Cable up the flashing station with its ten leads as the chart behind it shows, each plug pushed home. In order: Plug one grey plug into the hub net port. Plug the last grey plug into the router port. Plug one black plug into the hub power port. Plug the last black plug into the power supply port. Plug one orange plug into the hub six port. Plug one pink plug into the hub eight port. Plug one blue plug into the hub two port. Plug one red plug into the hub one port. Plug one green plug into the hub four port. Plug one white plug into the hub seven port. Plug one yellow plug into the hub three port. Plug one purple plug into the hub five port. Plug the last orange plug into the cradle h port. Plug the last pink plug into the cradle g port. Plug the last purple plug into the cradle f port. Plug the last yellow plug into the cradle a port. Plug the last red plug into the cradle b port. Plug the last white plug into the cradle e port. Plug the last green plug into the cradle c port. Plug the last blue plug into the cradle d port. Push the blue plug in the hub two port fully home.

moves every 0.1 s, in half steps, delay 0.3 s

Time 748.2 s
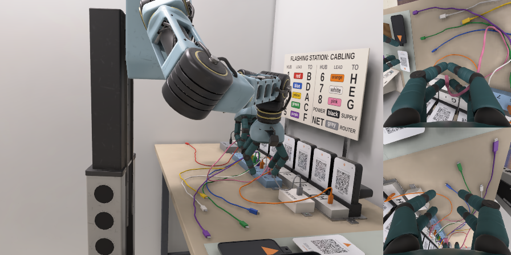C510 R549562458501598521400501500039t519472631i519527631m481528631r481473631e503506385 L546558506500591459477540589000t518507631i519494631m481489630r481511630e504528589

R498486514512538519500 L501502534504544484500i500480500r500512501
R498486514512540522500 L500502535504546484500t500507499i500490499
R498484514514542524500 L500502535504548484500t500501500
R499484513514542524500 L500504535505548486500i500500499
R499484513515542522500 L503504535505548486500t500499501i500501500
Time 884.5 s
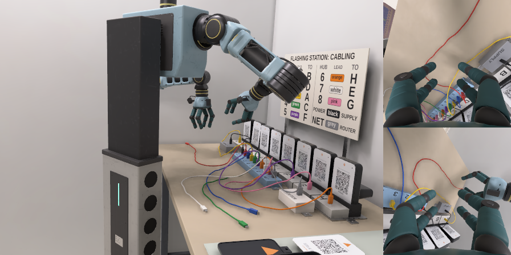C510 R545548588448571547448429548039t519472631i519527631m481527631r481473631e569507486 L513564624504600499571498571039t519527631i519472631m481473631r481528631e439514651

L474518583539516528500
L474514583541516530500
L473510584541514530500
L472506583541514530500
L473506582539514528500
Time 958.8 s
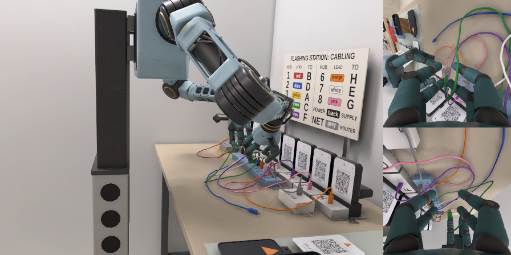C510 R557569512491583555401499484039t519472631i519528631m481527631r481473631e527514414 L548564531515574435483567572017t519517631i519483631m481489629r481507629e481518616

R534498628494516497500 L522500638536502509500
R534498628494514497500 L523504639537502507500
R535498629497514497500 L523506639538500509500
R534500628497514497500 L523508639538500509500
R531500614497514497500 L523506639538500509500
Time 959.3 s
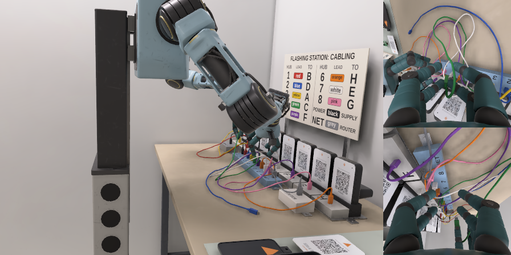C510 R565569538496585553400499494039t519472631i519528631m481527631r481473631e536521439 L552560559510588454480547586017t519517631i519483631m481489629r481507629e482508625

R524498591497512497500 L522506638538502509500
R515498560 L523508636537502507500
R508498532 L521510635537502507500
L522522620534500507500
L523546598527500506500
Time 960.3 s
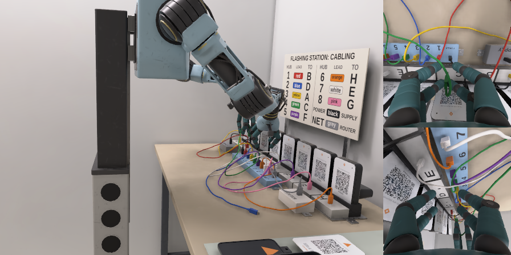C510 R574569566502587550400500505039t519472631i519528631m481527631r481473631e540518469 L563569611500600497479503598017t519517631i519483631m481489629r481507629e488501628

L513526498
L507514498
hold
L501502499
hold
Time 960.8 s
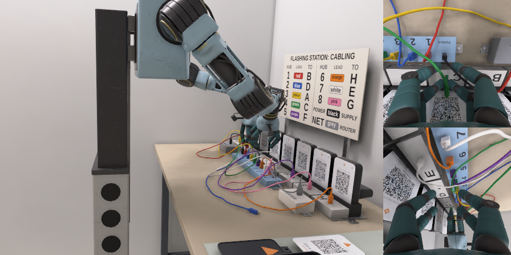C510 R574569567502587550400500505039t519472631i519528631m481527631r481473631e540518469 L567581614499600499479501598017t519517631i519483631m481489629r481507629e493506622

hold
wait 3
R498498496500502500500 L498498496
R500498494
hold
hold
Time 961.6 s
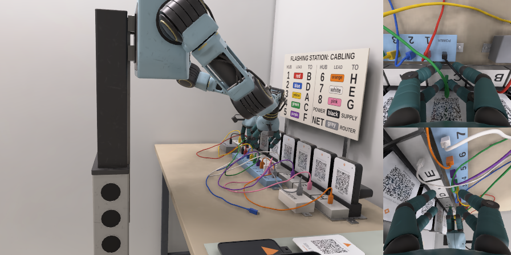C510 R574569567502587550400500505039t519472631i519528631m481527631r481473631e540518469 L568582614500600500479500598017t519517631i519483631m481489629r481507629e494507622

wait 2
L500498497
L501498496499500499500
L504500496497500497500
L505500494494498497500
L508502494493498499500
L510502493491498497500
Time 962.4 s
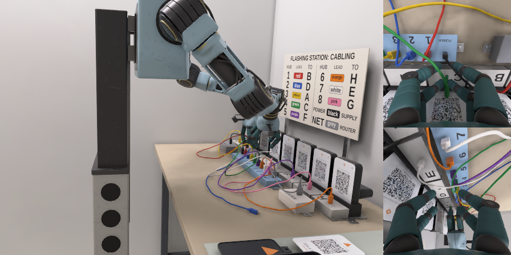C510 R574569566502587550400500506039t519472631i519528631m481527631r481473631e540518469 L568582613500600500479500598017t519517631i519483631m481489629r481507629e494507622

L511504491491498497500
L511504491491498497500
L510506493
L507506496494498497500
L504508496
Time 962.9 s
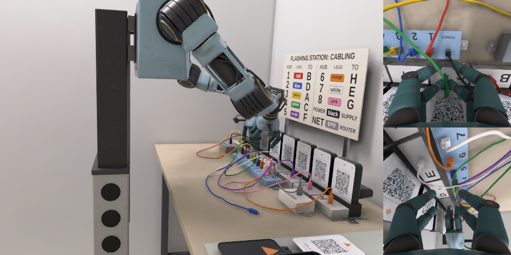C510 R574569566502587550400500506039t519472631i519528631m481527631r481473631e540518469 L570583613501600495478506597017t519517631i519483631m481489629r481507629e495507621

L500510497
L498512496
L497512497
L499512499
L499514499
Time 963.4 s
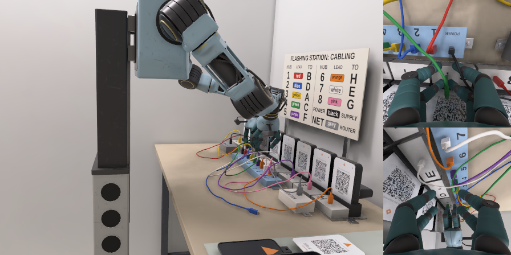C510 R574569566502587550400500506039t519472631i519528631m481527631r481473631e540518469 L572585612503600491477510597017t519517631i519483631m481489629r481507629e496508619

L499516499
R499498499 L497518497
L497520497
L497520497
hold
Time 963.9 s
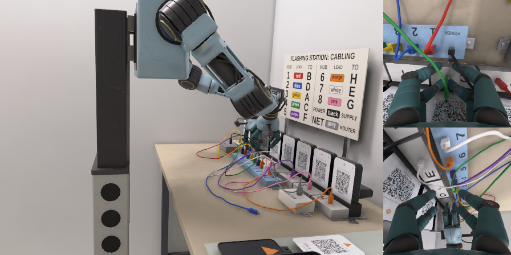C510 R574569566503587550400500506039t519472631i519528631m481527631r481473631e540518469 L572587612503600491477510597017t519517631i519483631m481489629r481507629e497509619

hold
hold
L499514499
hold
L499516499
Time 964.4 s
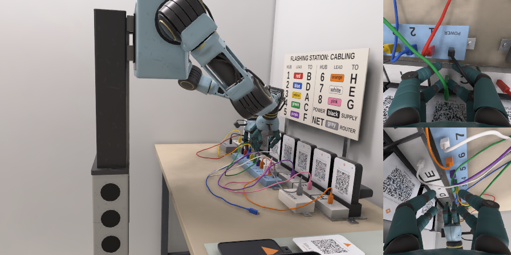C510 R573569566503587550400500506039t519472631i519528631m481527631r481473631e540518469 L572588612504600491477510597017t519517631i519483631m481489629r481506629e497509618

hold
L497518497
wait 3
R501482493 L500506497t500511500i500489500m500495500r500504499
R501464482500498500500 L500498497t500518500i500483500m500470502r500537502
R497446459496496499500 Lm500466501r500543501
R489440432490490496500 Lm500474501r500535501
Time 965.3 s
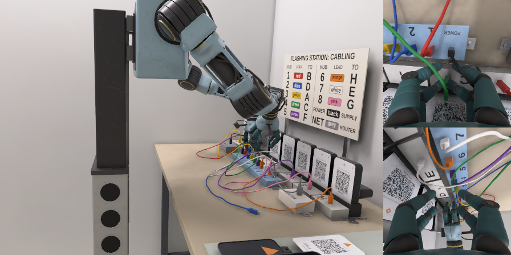C510 R573569566503587550400500506039t519472631i519528631m481527631r481473631e540517469 L572588612504599491477510597017t519517631i519483631m481489629r481506628e497510618

R478458403481482494500 Lm500494500r500508500
R472482381473476491500 Lm500504500r500494501
R472508367467470488500 Lm500506500
R471520361463468487500 L499498499m500504500
R471524358461466489500 Lr500497500
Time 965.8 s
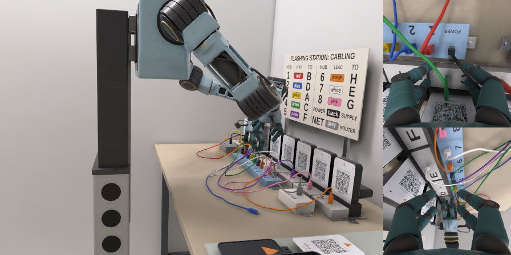C510 R573560557502588547400502502039t519472631i519528631m481527631r481473631e543517460 L572588612503600491477510597051t519534631i519467631m481459631r481543630e497510618

R468526358460466487500
R468526355460466487500
R466526355460466487500
R468526355461468489500
R467526357460468490500
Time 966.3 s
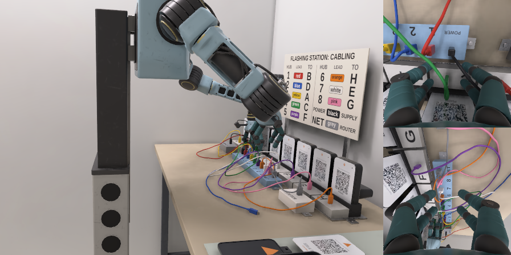C510 R567563530503597525403509479039t519472631i519528631m481527631r481473631e544515443 L572588612503600491477510597052t519534631i519466631m481465631r481535631e497509618

R470524357461468489500 L499494499
R467524357461468489500 L499488499
R468524355461468489500 L497478500
R468528358461470489500 L496466502
R470540368466472490500 L495454506
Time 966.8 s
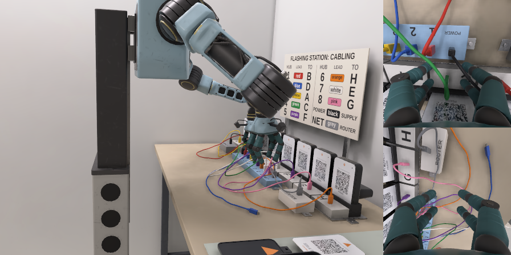C510 R561568502510600501411509456039t519472631i519528631m481527631r481473631e541510426 L572588612503600491477510597052t519534631i519466631m481465631r481534631e497509618

R472552381469474490500 L495444509
R474562410476480494500 L490432507e488470527
R481562441483486495500 L486422506
R486554471 L482412502
R490542490 L477408498499502501500
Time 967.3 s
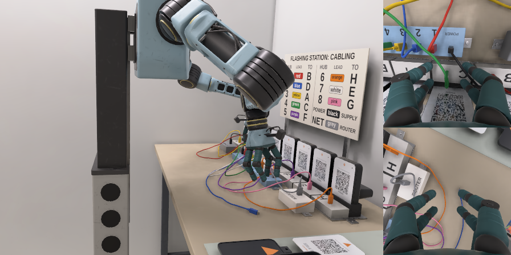C510 R555575474520596481422503437039t519472631i519528631m481527631r481473631e535504411 L571581612503600491477509597052t519534631i519466631m481465631r481534631e495507621

R493526499 L474418487497510497500
R494514500 L472432471494518492500
L470456456491528486500
L470472444489536482500
L470484439488542481500
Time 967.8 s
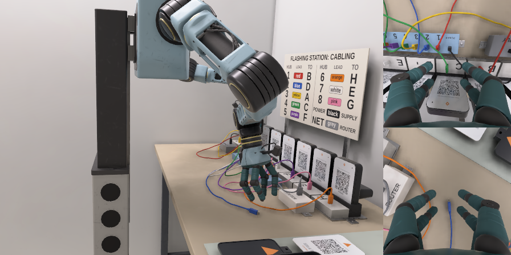C510 R553585467523594475426500432039t519472631i519528631m481527631r481473631e532505410 L568565613504600491478510597052t519534631i519466631m481465631r481534631e491500627

L471488434488544478500
L471490434488544478500
L471490434486544476500
L471490434488544478500
L471490434487544479500
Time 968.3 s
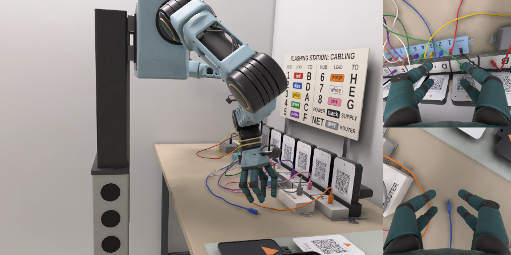C510 R552586467523594475426500432039t519472631i519528631m481527631r481473631e532506410 L563558602512598483503517599052t519534631i519466631m481465631r481534631e482497631

L471490434487544479500
L471490434487544479500
L471490434486544476500
L472490436486544476500
L472490436486544476500
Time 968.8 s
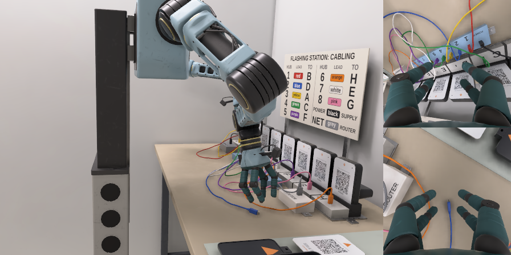C510 R552586467523594475426500432039t519472631i519528631m481527631r481473631e532506410 L558556589520593470535521591052t519534631i519466631m481465631r481534631e476495633

L474490434488544478500
L472490436488542478500
L474490434488542478500
L472490436488542478500
L472490436486544476500
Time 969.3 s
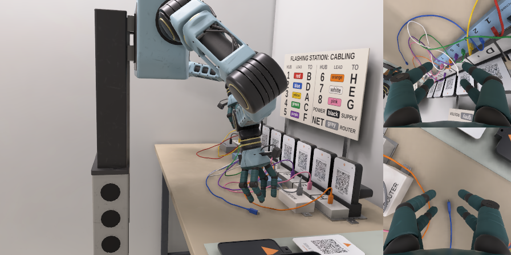C510 R552586467523594475426500432039t519472631i519528631m481527631r481473631e532506410 L552554576523587456564520574052t519534631i519466631m481465631r481534631e472494634

L472490436486544476500
L471490434486544476500
L474490434488544478500
L474488437488542478500
L478490447491536480500
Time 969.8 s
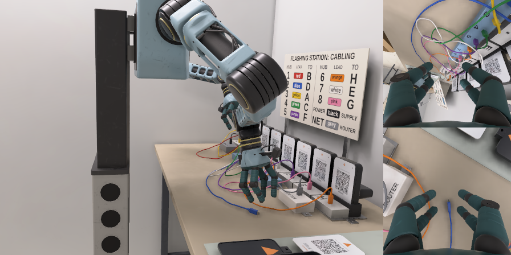C510 R553586467523594475426500432039t519472631i519528631m481527631r481473631e532506410 L547552563521579442586513550052t519534631i519466631m481465631r481534631e471495634

L483492460492526485500
L489496476
L493498488497508497500
hold
hold
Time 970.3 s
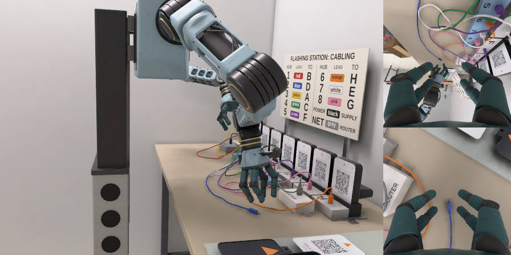C510 R553586467523594475426500432039t519472631i519528631m481527631r481473631e532506410 L543550551515572432597503524052t519534631i519466631m481465631r481534631e472499632

L499500499500500500500
hold
hold
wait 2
R499500501 L499500501
hold
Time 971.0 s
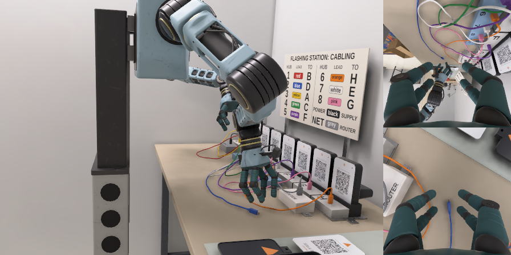C510 R553586467523594475426500432039t519472631i519528631m481527631r481473631e532506410 L542550550513571431598502521052t519534631i519466631m481465631r481534631e473500631

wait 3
R497504497500496500500t500511500i500489500m500489500r500511500
R497510494500494500500t500507498i500488497m500489498r500511498
R497520492499490499500t500504500i500495500m500496500r500503500
R497526492499488499500t500504500i500495500m500496500r500504500
R497530492t500510497i500485495m500485495r500514495
R498528496500494500500t500503500i500497500m500497500r500503500
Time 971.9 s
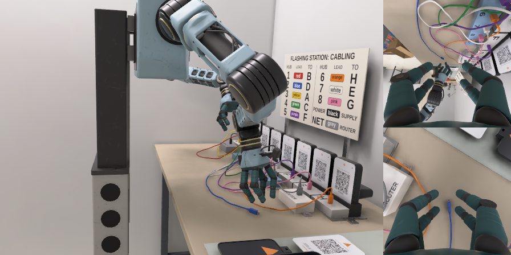C510 R553587467523594475427500431026t519479631i519521631m481521631r481479631e532506411 L542550550513571431598502521052t519534631i519466631m481465631r481534631e473500631

R498526496t500507498i500488496m500489496r500511496
R499524499t500513495i500480490m500481491r500519491
R499520499t500498501i500505502m500505502r500496502
R499518499m500510504
R497514500
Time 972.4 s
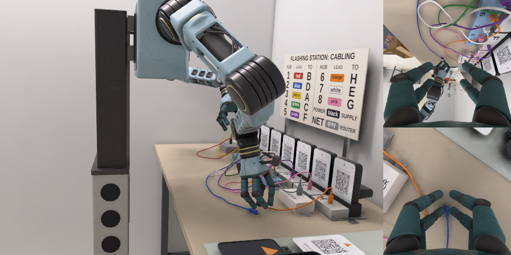C510 R552592466525594476431500428010t519485630i519511629m481512629r481488629e531507411 L542550550513571431598502521052t519534631i519466631m481465631r481534631e473500631

R497510500
Rt500499501
R499502499
hold
hold
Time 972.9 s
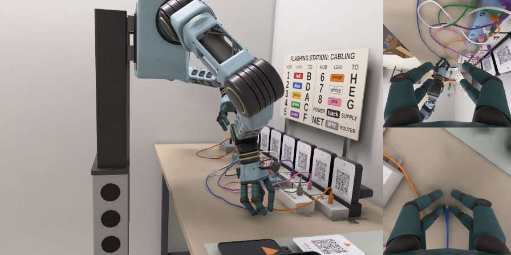C510 R552596466525594476431500427015t519484631i519515631m481516631r481485631e531508412 L542550550513571431598502521052t519534631i519466631m481465631r481534631e473500631

Rm500492500r500508500
Rm500484494r500516494
Rm500486494r500514494
Rm500490494r500510494
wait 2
Rm500491496r500509496
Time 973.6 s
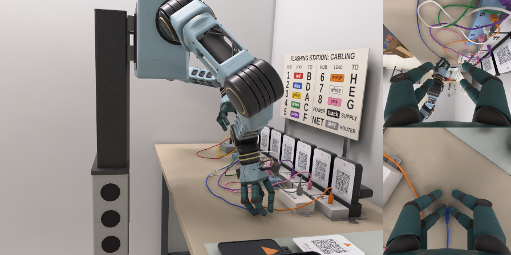C510 R552596466525594476431500427017t519483631i519516631m481510630r481490630e531509412 L542550550513571431598502521052t519534631i519466631m481465631r481534631e473500631

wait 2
R500492500 Lt500497500i500504500m500505500r500495500
R499484501 Lt500487498i500519496m500519496r500481496
R499472504503500500500 Lt500495499i500507499m500507499r500493499
R498462511504504501500 Lt500485496i500522494m500522494r500478494
R497452527511508505500 Lt500504501i500493502m500493502r500507502
R496446545516514509500 Lm500492502
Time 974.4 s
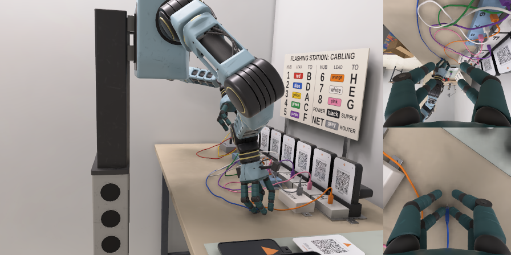C510 R552595466525594476431500427017t519483631i519516631m481510629r481490629e531508412 L542550550513571431598502521036t519528630i519475630m481474630r481525630e473500631

R496440562523518513500
R497438574526522516500
R497440577530524517500
R497446577530526517500
R497458571533526517500
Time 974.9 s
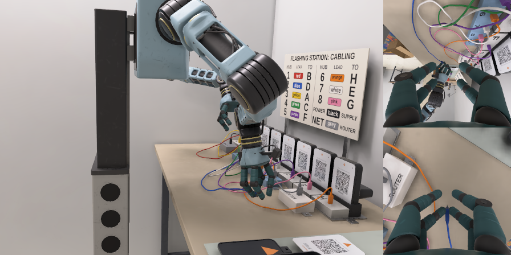C510 R552585474518597484426503433017t519483631i519516631m481510629r481490629e532506411 L542550550513571431598502521041t519530631i519472631m481472631r481528631e473500631

R496470565535528519500 L497500497
R496480557536528520500 L500508486
R497486552537528521500 L503516470
R497488552537530521500 L507532446501500499500
R499490551537530521500 L512544426500500497500
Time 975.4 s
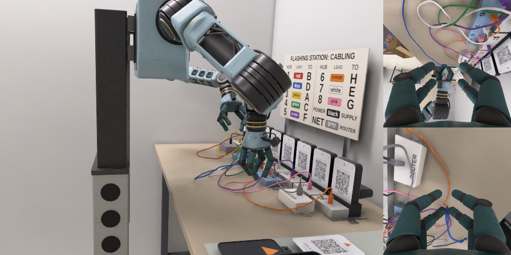C510 R551576489505600503414506449017t519483631i519516631m481510629r481490629e535506413 L542551550513571431598502521043t519530631i519470631m481470631r481530631e473500631

R497490550536530520500 L514550415501500496500
R497492547536528520500 L514548415
R497492538532524516500 L512538426
R497494530524518512500 L509528440
R496496519516512507500 L504516457
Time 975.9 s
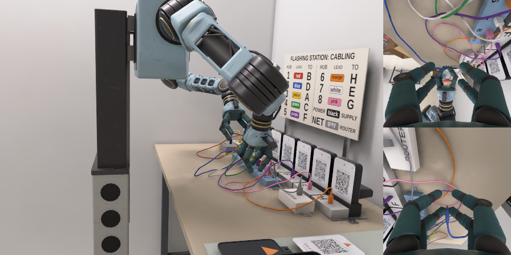C510 R551573500494596528405503469017t519483631i519516631m481510629r481490629e533507413 L544558538514571431598501520043t519530631i519470631m481470631r481530631e477509626

L503510473
R499500504 L501504484
hold
hold
hold
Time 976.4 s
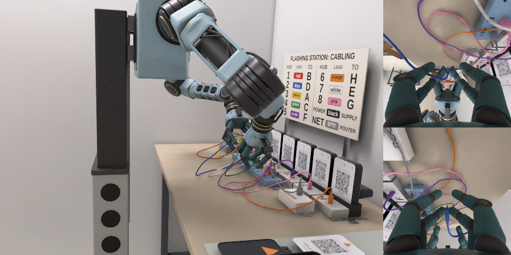C510 R551573506491591542402500479017t519483631i519516631m481510629r481490629e531508412 L546563528514571431598500520043t519530631i519470631m481470631r481530631e482516618

L500504494t500495500i500505500m500505500r500495500
L502512486
L506522473501500499500i500505500r500495500
L509530462t500496500i500505500m500505500r500495500
L510534457t500496500i500505500m500505500r500494500
L509532462t500496500i500505500
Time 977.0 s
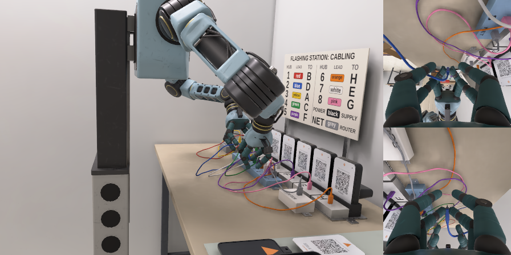C510 R551573506491590542402500479017t519483631i519516631m481510629r481490629e531508412 L546564526514571431598500521037t519527631i519473631m481473631r481527631e483518617

L508524471501498499500t500496500i500505500m500504500r500495500
L504516481t500496500i500505500m500504500r500494500
Lt500496500i500505500m500504500
Lt500496500i500505500m500504500r500494500
Lt500496500i500505500m500504500r500494500
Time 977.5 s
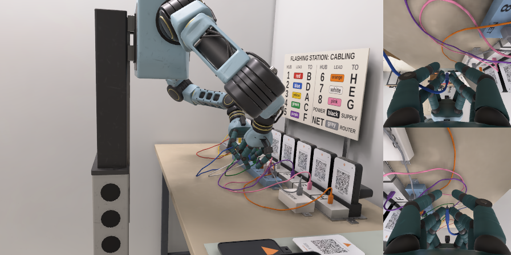C510 R551573506491590542402500479017t519483631i519516631m481510629r481490629e531508412 L549570519515571431598500520025t519521631i519480631m481479631r481520631e486522610

Lt500496500i500505500m500504500r500494500
Lt500496500i500505500m500505500r500494499
Lt500496500i500505500m500505500r500493499
Lt500496500i500505500m500505500r500493499
Lt500496500i500505500m500505500r500494499
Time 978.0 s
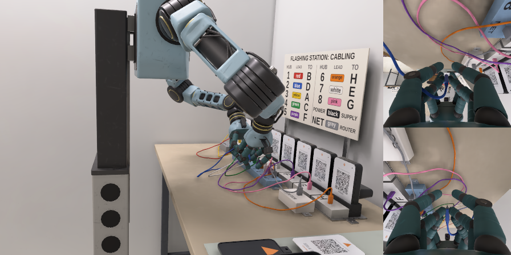C510 R551573506491590542402500479017t519483631i519516631m481510629r481491629e531508412 L549571518516571432598499521012t519515631i519487631m481484631r481514632e487523609

Lt500496501i500505500m500501500r500499500
Lt500496501i500505500m500500499
Lt500495500i500505500m500500499
Lt500493499i500506499r500499499
Lt500493499
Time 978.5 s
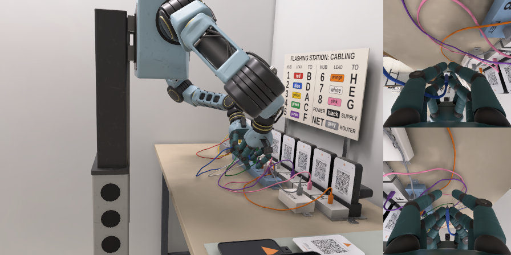C510 R551573506491590542402500479017t519483631i519516631m481510629r481491629e531508412 L549571518515571432598499521000t519509631i519494631m481488632r481510632e487523609

Lt499491496i500513494m500511496r500488495
Lt499482489i500528482m500525487r500473485
Lt500473481i500540468m500537475r500462473
Lt500472480i500542464m500539471r500460469
Lm500539471
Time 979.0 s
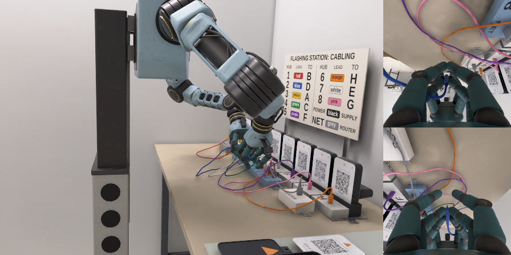C510 R551573506491590542402500479017t519483631i519516631m481510629r481491629e531508412 L549571518515571432598499521000t519506633i519494633m481488631r481509631e487523609

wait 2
Lt500502498i500511493
Lt500513500i500493499
hold
Lt500508501i500493499
Li500491500
hold
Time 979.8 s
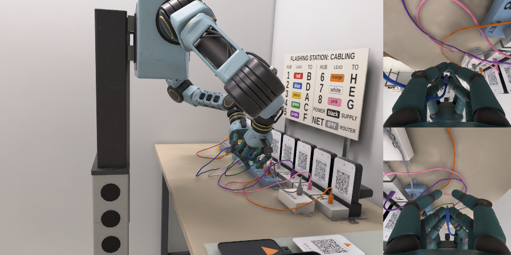C510 R551573506491590542402500479017t519483631i519516631m481510629r481491629e531508412 L549571518515571432598499521000t519509630i519496631m481489630r481507631e487523609

hold
hold
hold
Rm500495498r500504498
Rm500499500r500501500
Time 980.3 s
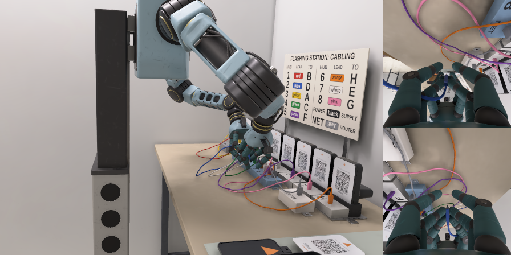C510 R551573506491590542402500479017t519483631i519516631m481510629r481491629e531508412 L549571518516571432598499521016t519517631i519484631m481489630r481507631e487523609

Rt500498500i500502500m500502500r500498500
Rt500495500i500505500m500504500r500496500
Rt500489500i500511500m500512501r500487501
Rm500516501r500485502
Rm500512501
Rm500507501
